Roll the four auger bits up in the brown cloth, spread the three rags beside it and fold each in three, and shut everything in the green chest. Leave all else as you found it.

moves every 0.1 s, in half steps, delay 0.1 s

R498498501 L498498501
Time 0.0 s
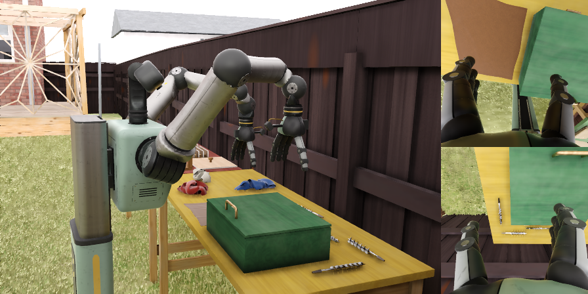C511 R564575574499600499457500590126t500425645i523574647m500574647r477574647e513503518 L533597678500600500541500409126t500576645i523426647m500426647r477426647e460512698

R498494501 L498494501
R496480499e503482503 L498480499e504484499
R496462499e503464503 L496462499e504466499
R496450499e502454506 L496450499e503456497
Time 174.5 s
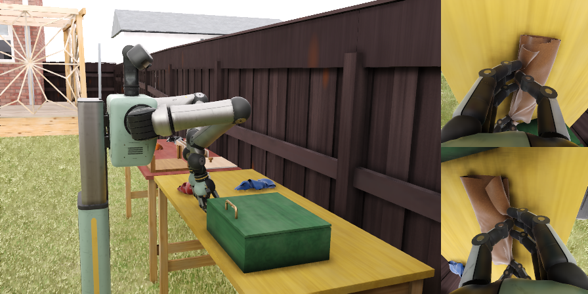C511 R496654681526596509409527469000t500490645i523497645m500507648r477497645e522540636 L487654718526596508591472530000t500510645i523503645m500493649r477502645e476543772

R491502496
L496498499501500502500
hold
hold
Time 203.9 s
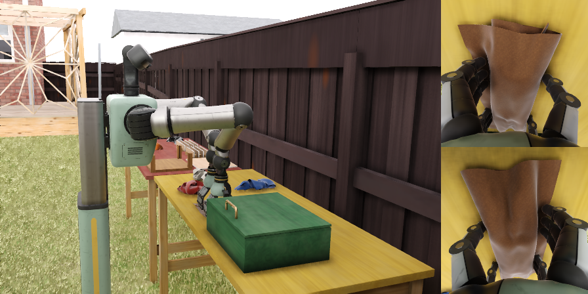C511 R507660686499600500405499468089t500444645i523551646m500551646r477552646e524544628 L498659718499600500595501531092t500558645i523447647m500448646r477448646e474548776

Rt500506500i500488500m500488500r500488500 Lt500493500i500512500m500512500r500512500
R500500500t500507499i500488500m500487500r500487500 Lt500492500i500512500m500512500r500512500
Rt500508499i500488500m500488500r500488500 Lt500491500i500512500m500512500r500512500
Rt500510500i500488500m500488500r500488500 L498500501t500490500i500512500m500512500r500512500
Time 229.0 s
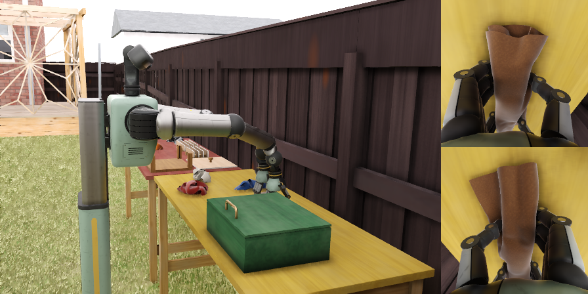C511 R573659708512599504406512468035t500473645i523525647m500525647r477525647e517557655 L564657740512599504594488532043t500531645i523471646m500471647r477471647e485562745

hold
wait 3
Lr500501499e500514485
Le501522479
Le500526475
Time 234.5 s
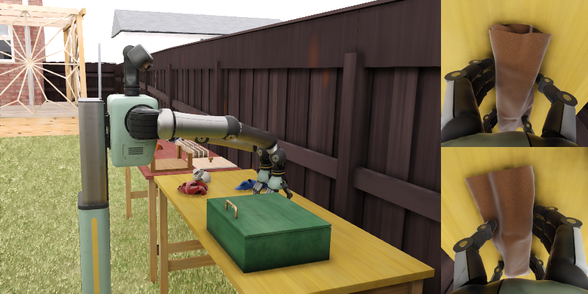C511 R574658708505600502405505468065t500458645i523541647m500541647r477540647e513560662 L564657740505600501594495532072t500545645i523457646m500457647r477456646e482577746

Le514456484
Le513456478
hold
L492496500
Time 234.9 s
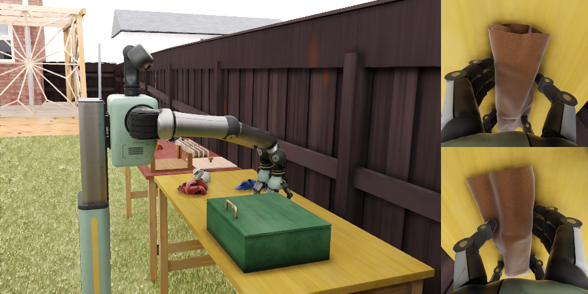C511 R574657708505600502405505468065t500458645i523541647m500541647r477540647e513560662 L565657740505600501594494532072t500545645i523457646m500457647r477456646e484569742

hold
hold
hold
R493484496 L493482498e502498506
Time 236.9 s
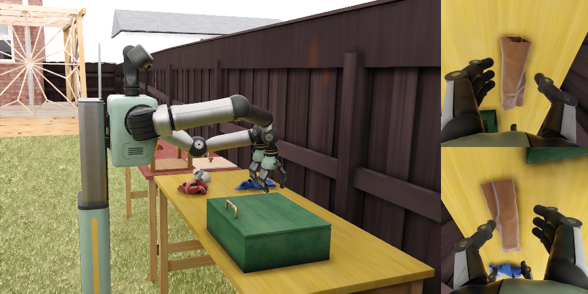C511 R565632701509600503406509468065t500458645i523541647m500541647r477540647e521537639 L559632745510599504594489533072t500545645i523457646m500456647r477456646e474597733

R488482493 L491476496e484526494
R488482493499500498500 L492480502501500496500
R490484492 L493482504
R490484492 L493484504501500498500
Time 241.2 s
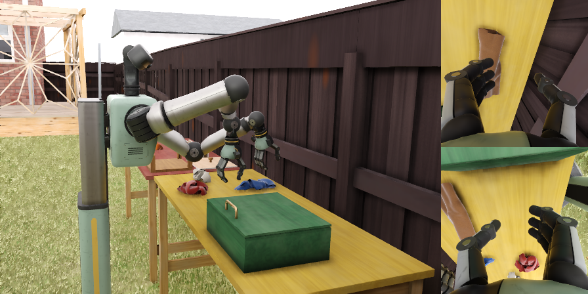C511 R518618686501600500406501466049t500466645i523533646m500533647r477533647e518519616 L569611745537590521578457546072t500545645i523457646m500456647r477456646e473599737

L532436473505484464500e510480529
L530438463503486462500e506482531
L525442454500488461500e505482536
L523450444496494462500e504480538
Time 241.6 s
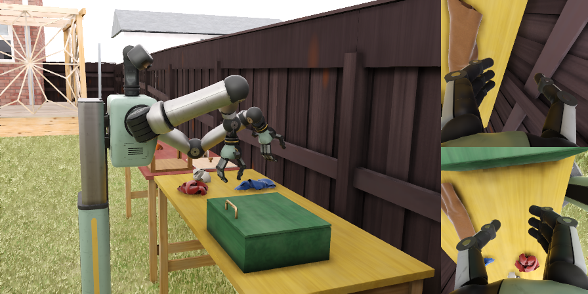C511 R518618686501600500406501466049t500466645i523533646m500533647r477533647e518519616 L577597737558576529557437552072t500545645i523457646m500456647r477456646e474596743

L518464435495500464500e503478545
L513480432494508469500e503474551
L506500434491516475500e503470557
L499514440492524484500e500462564
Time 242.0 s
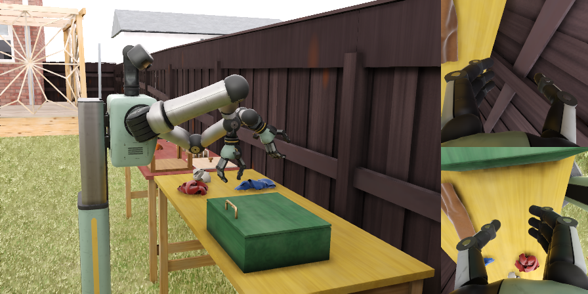C511 R518618686501600500406501466049t500466645i523533646m500533647r477533647e518519616 L581592723575561523543427553072t500545645i523457646m500456647r477456646e475591753

L490522445494530491500e499450568
L477524452494532500500e500440570
L462520456493532506500e501420568
L449512462490530511500e498412563
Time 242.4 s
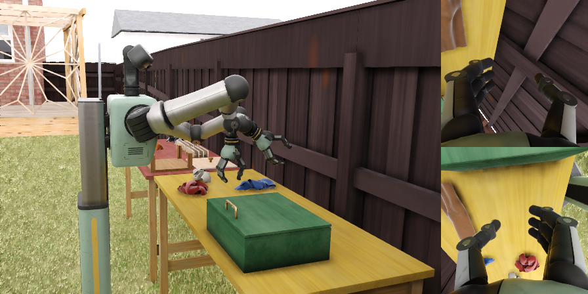C511 R518618686501600500406501466049t500466645i523533646m500533647r477533647e518519616 L577597711580559503551428546072t500545645i523456646m500456647r477456646e475578767

L436508469489524515500e496400555
L426510478489518521500e493398551
L417516491488512526500e487402545
L408526505489504530500e481406538
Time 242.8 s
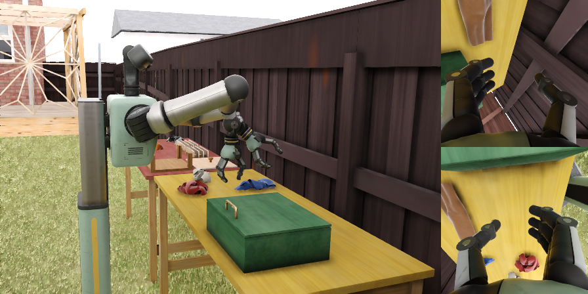C511 R518618686501600500406501466049t500466645i523533646m500533647r477533647e518520616 L562601706571569488566439543072t500546645i523456646m500456647r477456646e473557778

L402534521491496536500e477410531
L396536536492490539500e471412530
L389540550494484541500e466420529
L389536558494480541500e463426526
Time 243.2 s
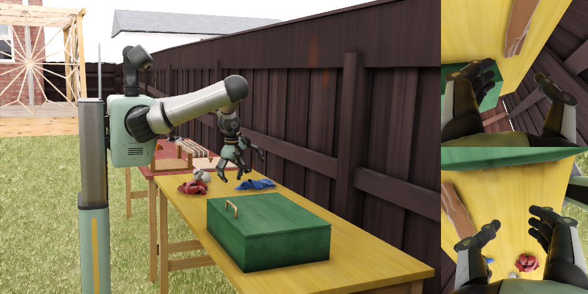C511 R518618686501600500406501466049t500466645i523533646m500533647r477533647e518519616 L539611713551585488576461552072t500546645i523456646m500456647r477456646e466539786

L390532562496476540500e462434522
L391528564498472540500e461438518
L394522561499470537500e464446513
L401514557501470535500e466454513
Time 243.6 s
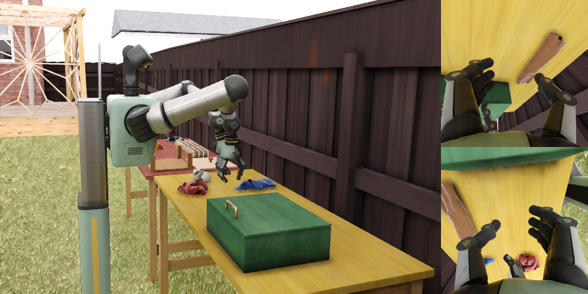C511 R518618686501600500406501466049t500466645i523533646m500533647r477533647e518519616 L515618728527596494572484568072t500546645i523456646m500456647r477456646e457526791

L410508550502472531500e470462510
L416506543503474526500e471466508
L427504536502478522500e476474504
L439500528501480520500e481480505
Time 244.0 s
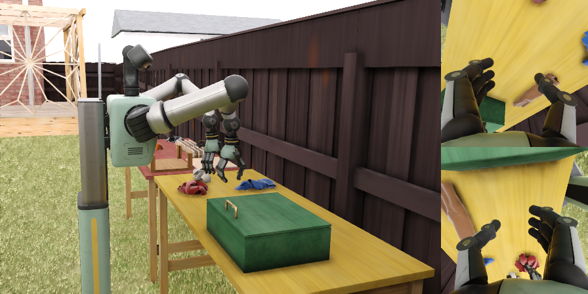C511 R518618686501600500406501466049t500466645i523533646m500533647r477533647e518520616 L497620738508600499559496581072t500546645i523456646m500456647r477456646e450518793

L455498518502484516500e490484501
L468498512503490510500e494490500
L481498505502496506500e498494499
hold
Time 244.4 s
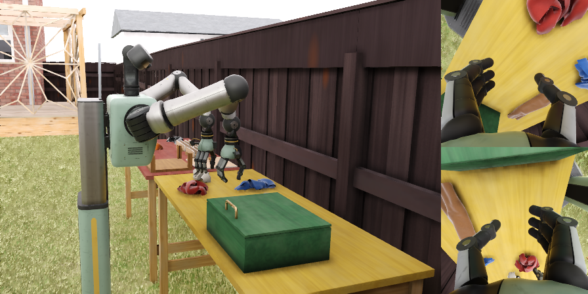C511 R518618686501600500406501466049t500466645i523533646m500533647r477533647e518519616 L490620742500600500552500586072t500546645i523456646m500456647r477456646e448516794

L498498499
L498500499500500500500
hold
hold
hold
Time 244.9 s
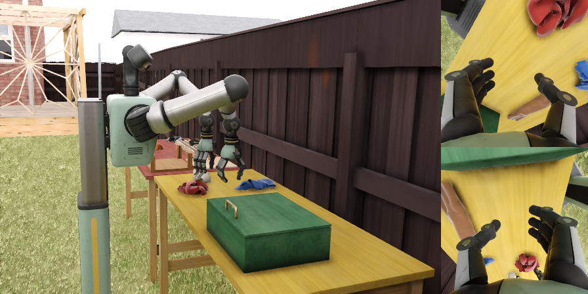C511 R518618686501600500406501466049t500466645i523533646m500533647r477533647e518519616 L490620741500600500552500586072t500546645i523456646m500456647r477456646e448516794

L499498498
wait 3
B500503500
B500511501
B500522501
L495500505 B499534501
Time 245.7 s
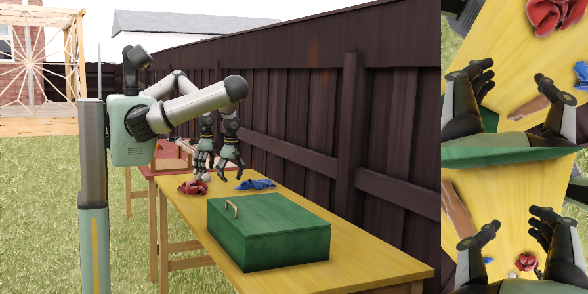C511 R517618689500600501406501466049t500466645i523533646m500533647r477533647e516519621 L488620745500600501552500586072t500546645i523456646m500456647r477456646e446516798

B499545502
B499553503
B499558504
B499562503
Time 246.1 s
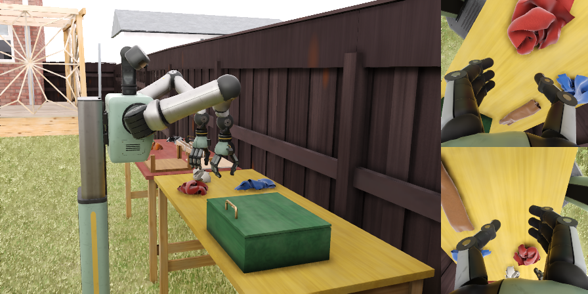C511 R509618712501600500406501465049t500466645i523533646m500533647r477533647e509519643 L480620768500600500551500586072t500546645i523456646m500456647r477456646e437516820

B499563503
B499564503
B499561503
B499554503
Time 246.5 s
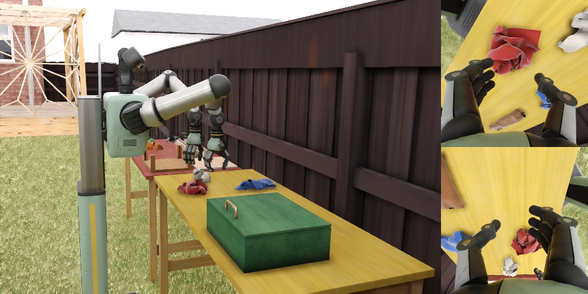C511 R499618739501600500406501465049t500466645i523533646m500533647r477533647e500519669 L470620794500600500550500586072t500546645i523456646m500456647r477456646e427516845

B499547503
B499539502
B500528501
B500516501
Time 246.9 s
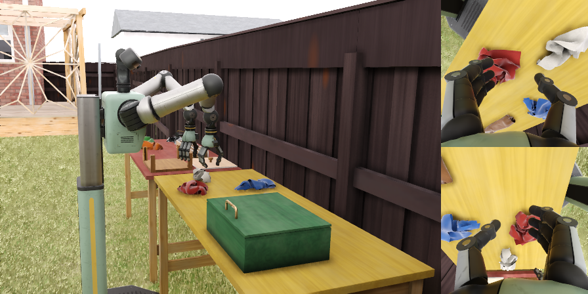C511 R493618756501600500407501464049t500466645i523533646m500533647r477533647e495519686 L463621811500600500550500587072t500546645i523456646m500456647r477456646e420516862

hold
hold
hold
hold
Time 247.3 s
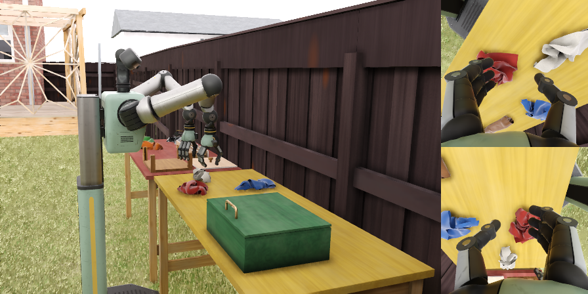C511 R493618756501600501407501464049t500466645i523533646m500533647r477533647e494519687 L463620811500600500550500587072t500546645i523456646m500456647r477456646e420516863

hold
hold
hold
hold
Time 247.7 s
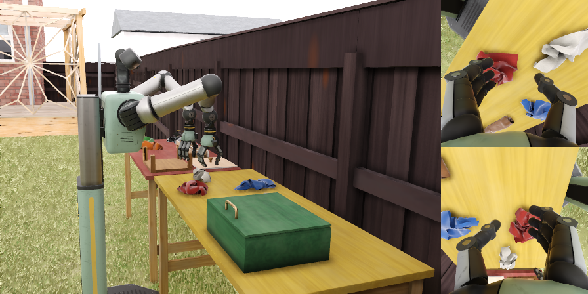C511 R492618757501600500407501464049t500466645i523533646m500533647r477533647e494519688 L463620812500600500549500587072t500546645i523456646m500456647r477456646e420516863

hold
L500520492500502500500t500497500i500503500m500503500r500503500
L500542485498506501500t500494500i500506500m500506500r500506500
L500552484498508501500t500490500i500510500m500509500r500510500
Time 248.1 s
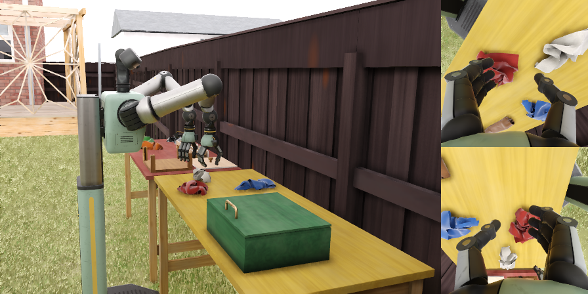C511 R492618757501600500407501464049t500466645i523533646m500533647r477533647e494519688 L463625810500600499551501586068t500544645i523459646m500459647r477458646e422519863

L500550484498506501500t500489500i500511500m500511500r500511500
L500550484498506501500t500488500i500512500m500512500r500512500
L501548481498506501500t500492500i500506500m500507500r500507500
L500546484498506501500t500495499i500502500m500502500r500502500e528526487
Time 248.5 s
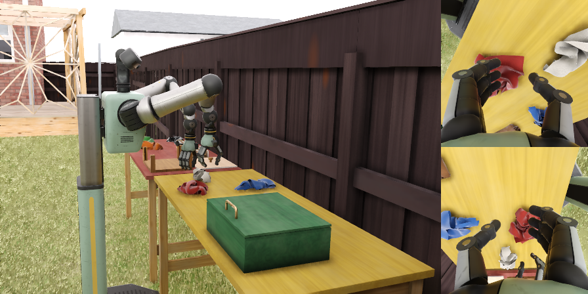C511 R493618757501600500407501464049t500466645i523533646m500533647r477533647e494519688 L463636807499600498555502583044t500532645i523471647m500471647r477471647e429526861

L501544487498506501500t500499500i500501500m500501500r500501500
L500538492t500497500i500504500m500504500r500504500
L498532492t500496500i500502500m500503500r500502500
L497526497t500490498i500505499m500505499r500505499
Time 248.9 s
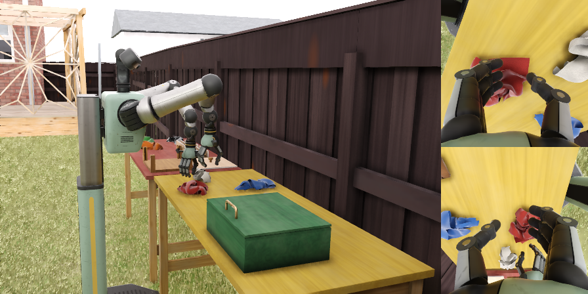C511 R493618757501600500407501464049t500466645i523533646m500533647r477533647e494519688 L464645804498600497557503582038t500529645i523473646m500473647r477473647e433531859

L498524501t500498500i500502500m500502500r500502500
L498522501t500497500i500502500m500503500r500503500
L498520499t500502501m500500501r500500501
L499512498
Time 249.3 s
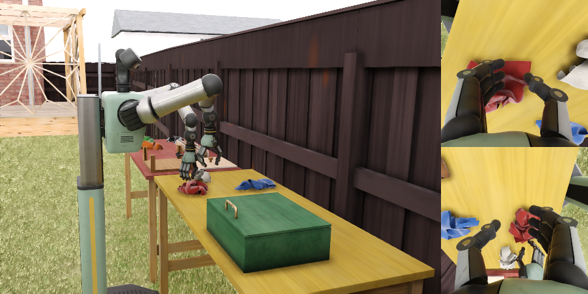C511 R493618757501600500407501464049t500466645i523533646m500533647r477533647e494519688 L464650805498600497557503582032t500525645i523475646m500476647r477476647e434534859

Lm500499500
hold
L498498499
L498500499
L498508499
L498516501500502500500e504522501
